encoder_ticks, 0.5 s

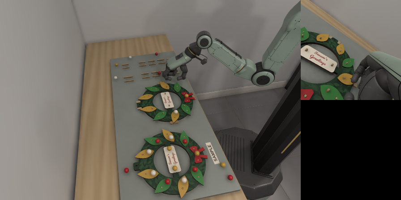R joints -1 2 121 12 -84 -16, 556 74 922, 4 2 -100, 94 35 5, 14, tips 22 33 129, 23 80 130, 8 52 90, -13 48 79. Torso joints 688. Base. Camera 410 901 1636, 23 -65 -72, -95 -30 -3
2033,2066,3421,2189,1088,1864,14,22,33,129,23,80,130,8,52,90,-13,48,79,688,0,0,2048

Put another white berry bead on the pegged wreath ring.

2125,2144,3324,2193,1090,1845,14,23,32,129,23,80,130,8,52,89,-14,48,80,688,0,0,2048
